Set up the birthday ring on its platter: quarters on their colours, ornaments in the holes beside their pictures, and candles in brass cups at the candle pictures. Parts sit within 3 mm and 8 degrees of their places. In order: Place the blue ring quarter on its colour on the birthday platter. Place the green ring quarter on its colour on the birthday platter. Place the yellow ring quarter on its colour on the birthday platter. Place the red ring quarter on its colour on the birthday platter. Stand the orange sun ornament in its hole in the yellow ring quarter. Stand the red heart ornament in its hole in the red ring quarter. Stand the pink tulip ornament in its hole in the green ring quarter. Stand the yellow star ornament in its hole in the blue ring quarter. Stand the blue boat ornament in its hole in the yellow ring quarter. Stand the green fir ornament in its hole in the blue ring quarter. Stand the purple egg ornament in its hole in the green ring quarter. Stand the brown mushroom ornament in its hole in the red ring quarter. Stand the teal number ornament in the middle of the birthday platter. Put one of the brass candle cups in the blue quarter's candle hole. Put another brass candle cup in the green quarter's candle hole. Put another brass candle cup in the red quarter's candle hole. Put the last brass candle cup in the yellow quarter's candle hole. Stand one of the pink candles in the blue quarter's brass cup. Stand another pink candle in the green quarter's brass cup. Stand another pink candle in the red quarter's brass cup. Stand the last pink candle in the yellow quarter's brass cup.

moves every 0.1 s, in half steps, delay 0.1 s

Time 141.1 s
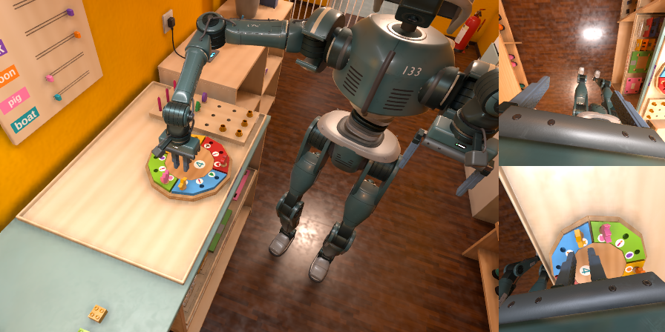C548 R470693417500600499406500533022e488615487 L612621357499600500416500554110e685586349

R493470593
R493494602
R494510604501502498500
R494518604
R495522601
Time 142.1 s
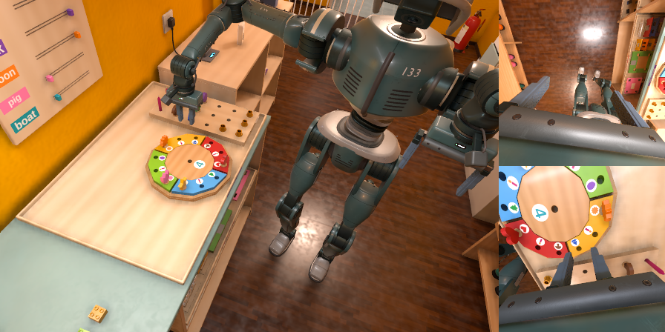C548 R467692470500600499406500534032e505614530 L612621357499600500416500554110e685586349

R495524601e546500545
R495522599e544500539
R495522591e535500529
R497532569e524500518
R498544544502500499500e502502501
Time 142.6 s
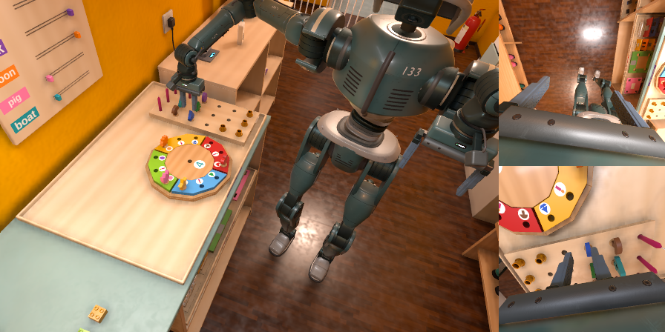C548 R466698496500600499406501534032e517613542 L612621357499600500416500554110e685586349

R498554521e489504491
R498560509
R501560502
R500552500
R500530500
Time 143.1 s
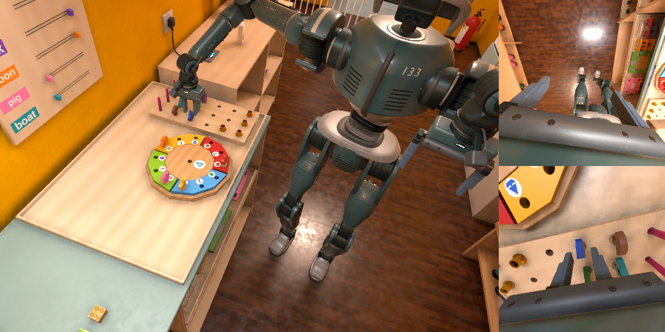C548 R465713502501600500406501534032e514614539 L612621357499600500416500554110e685586349

R500510500
hold
hold
R502500499
R506500498500500500468
hold
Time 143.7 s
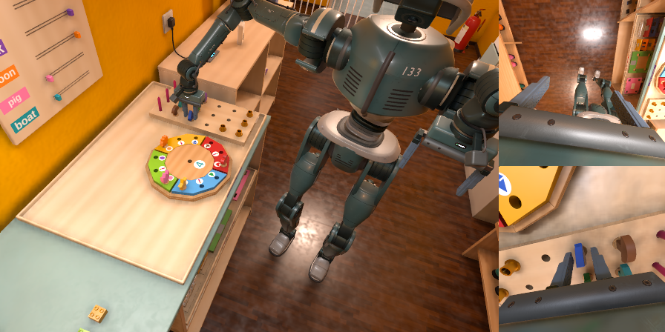C548 R466717502500600500406500534032e512614537 L612621357499600500416500554110e685586349

hold
hold
hold
hold
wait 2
R499476498
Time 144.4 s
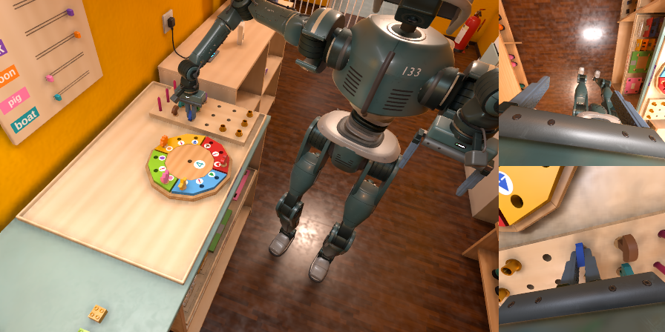C548 R466717502500600500406500534011e512614537 L612621357499600500416500554110e685586349

R501452496
R504438486
R510438468
R519454443
R525474420
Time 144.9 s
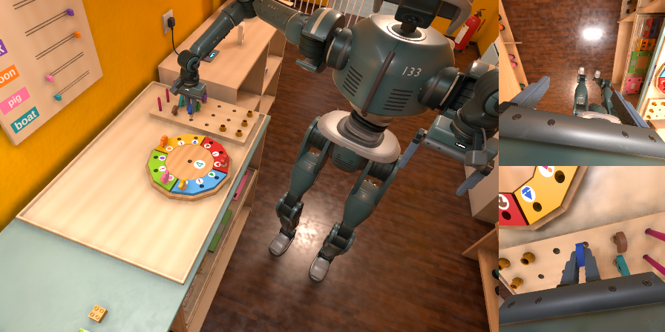C548 R467705499500600500406500534011e516613541 L612621357499600500416500554110e685586349

R528484407
R529488411
R524498429498500501500
R515510452
R507510475
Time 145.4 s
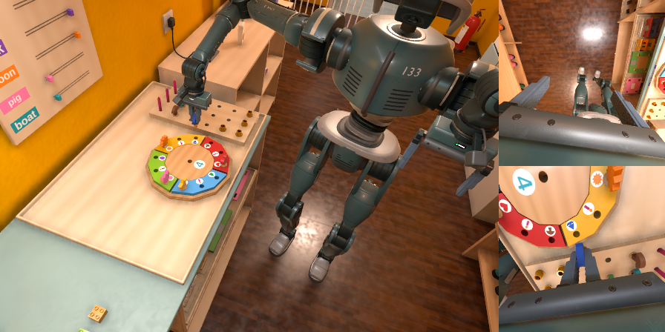C548 R474700477500600500406500534011e509612535 L612621357499600500416500554110e685586349

hold
hold
hold
R496516499
R494532500500498500500
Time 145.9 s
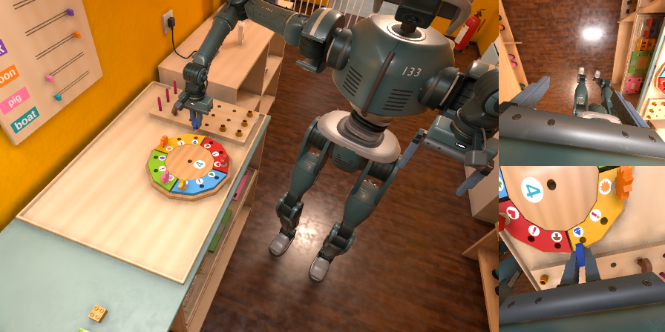C548 R475702474500600500406500534011e507613533 L612621357499600500416500554110e685586349

R496536501
R500530500
R500524500
R500524500
R500526500
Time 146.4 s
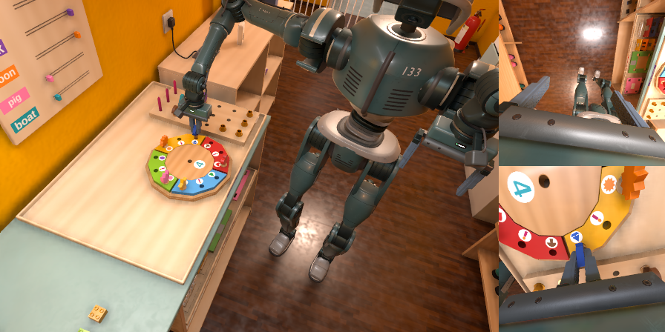C548 R474710474500600500406500533011e504613529 L612621357499600500416500554110e685586349

R500524500
R500514500
hold
hold
R500500500500500500511
hold
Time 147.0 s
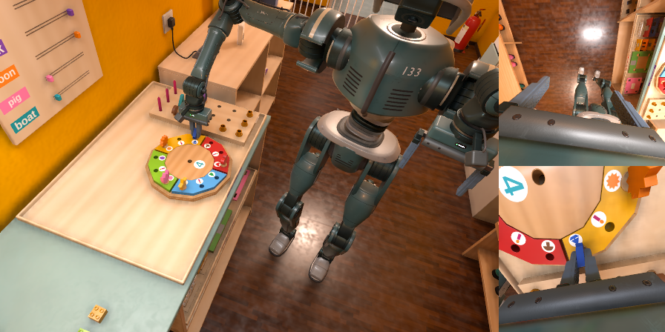C548 R474714474500600500406500533011e502614526 L612621357499600500416500554110e685586349

hold
hold
hold
hold
R499474498
R500446500e525498530
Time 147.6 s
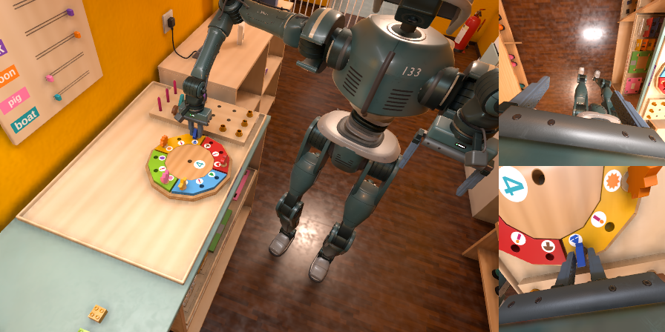C548 R474714474500600500406500533022e502614526 L612621357499600500416500554110e685586349

R498422509e537500542
R498412521500500500510e543500548
R496422545e550498550
R495444570e556496553
R493474587e557496546
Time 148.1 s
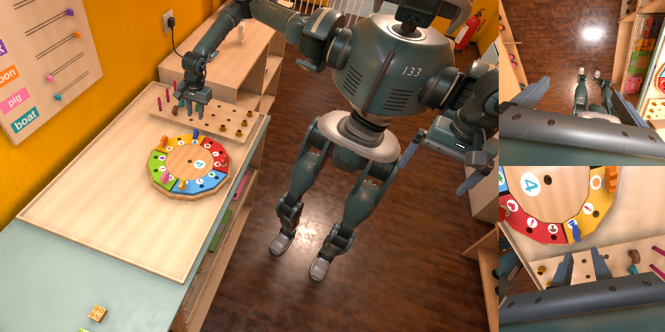C548 R474693481500600499406500533032e512613538 L612621357499600500416500554110e685586349

R494500597502502499500e555498541
R493518600e549498532
R492526598e543496527
R495528591e534500517
R496530580e525500514
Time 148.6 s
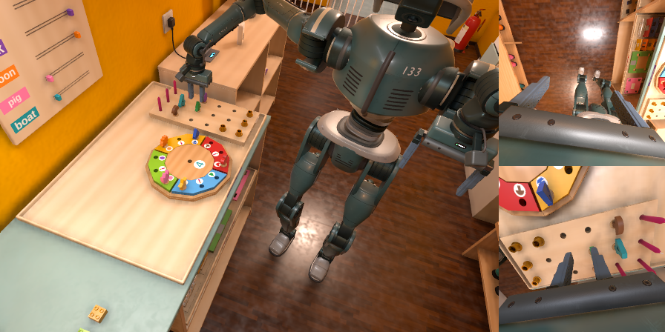C548 R472696507500600500406500534032e526612548 L612621357499600500416500554110e685586349

R495538557e511506503
R498550536e497512497
R499556517e485512492
R500558506500500500500e478510488
R501558502e477516486
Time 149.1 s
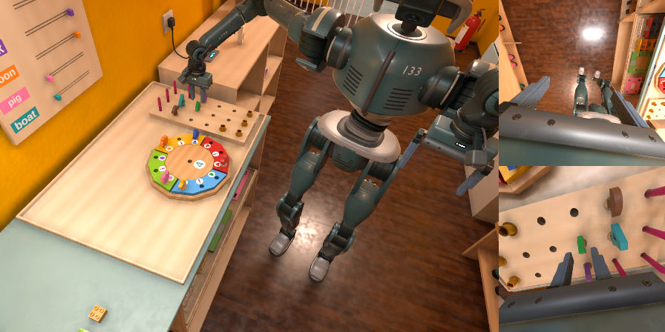C548 R471708518500600500406500534032e528614549 L612621357499600500416500554110e685585349

R500550500
R500530500
R500510500
hold
hold
R500498500500500500468
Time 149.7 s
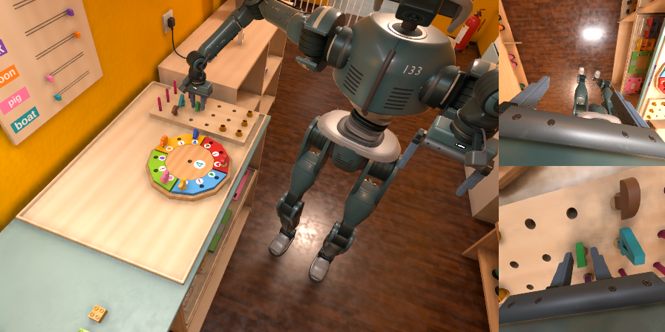C548 R471717518500600500406500534032e524617546 L612621357499600500416500554110e685585349

hold
R500500500
hold
hold
hold
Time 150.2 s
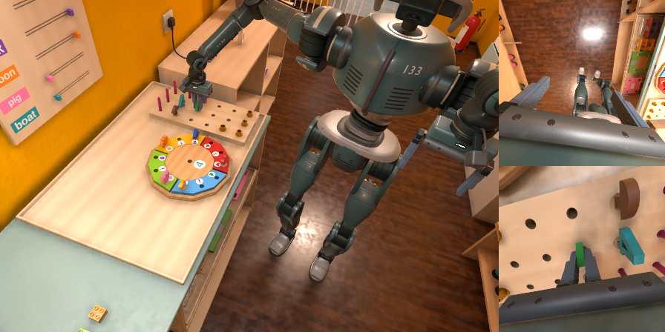C548 R471717518500600500406500534011e524617546 L612621357499600500416500554110e685585349

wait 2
R500474500
R501444498
R503426489e528486517
R506422477e525486516
R511430457e513484509
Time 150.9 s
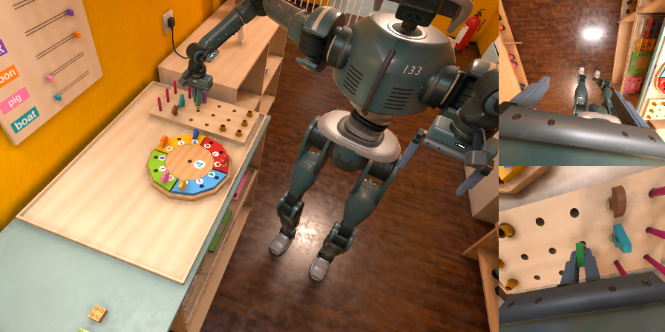C548 R471707517500600500406500534011e528614549 L612621357499600500416500554110e685585349

R517446435e498490501
R524468414e480498489
R528486401e465502481
R530494394e455504473
R530496392
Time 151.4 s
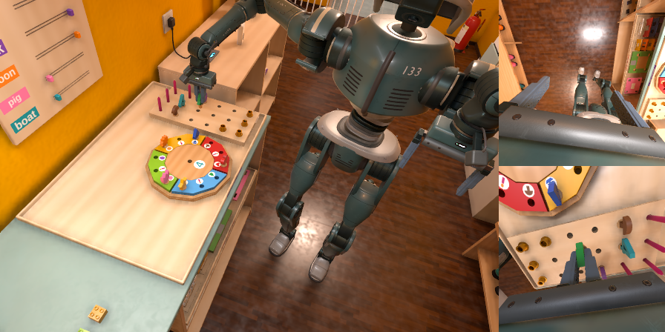C548 R477694499500600500406500534011e526612548 L612621357499600500416500554110e685586349

R530496394
R530498394
R530498394
R530496394
R530496394
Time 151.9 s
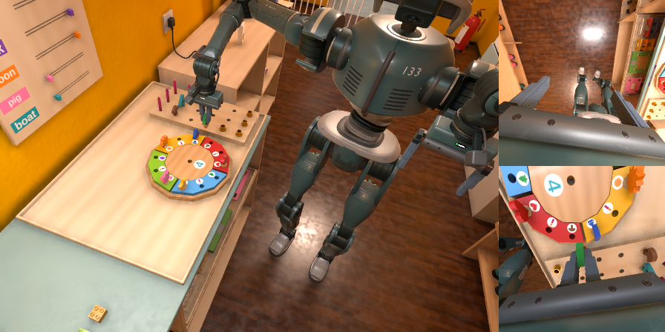C548 R485693470500600501406500534011e510613535 L612621357499600500416500554110e685586349

R530496394
R530496394
R529498396
R529508398e455500400
R527520405
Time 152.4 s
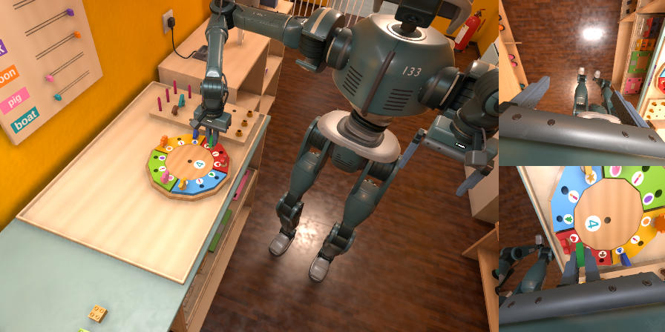C548 R493692441500600501406500534011e494614512 L612621357499600500416500554110e685586349

R518540432
R511556466
R504540491
hold
R499500502498500501500
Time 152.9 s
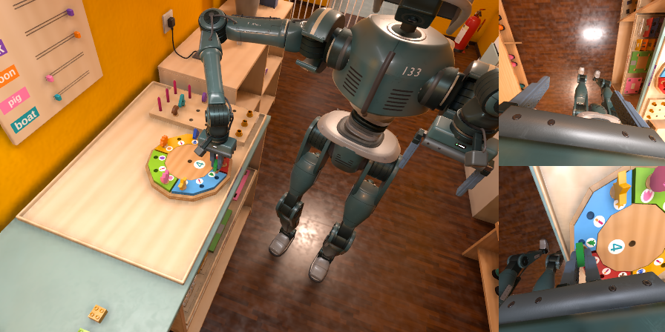C548 R497702426500600501406500534011e489616493 L612621357499600500416500554110e685586349

hold
hold
R503516503500498500500
R504532507
R504534505
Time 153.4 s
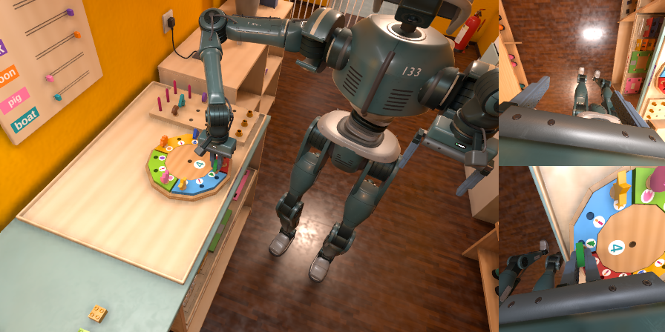C548 R497703426500600500406500533011e489617494 L612621357499600500416500554110e685586349

R501528502
R500524500
R500524500
R500524500
R500522500
